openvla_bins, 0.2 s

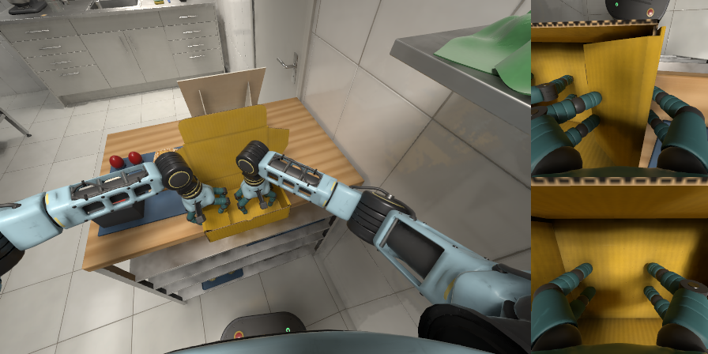R -32 87 687, 0 61 79, -94 26 -21, 70, tips 19 -43 129, 19 43 129, -19 43 129, -19 -43 129. L -165 108 638, 19 55 81, -92 39 -5, 55, tips 19 44 130, 19 -28 112, -19 -33 117, -19 43 129. Base. Head -6 52. Camera 1510, 0 -61 -79

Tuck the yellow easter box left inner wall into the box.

128 128 128 128 128 128 160 128 128 128 128 128 128 128 128 128 128 128 128 126 132 132 123 118 135 105 128 123 128 128 130 129 128 136 125 128 120 128 128 128 128 128 128
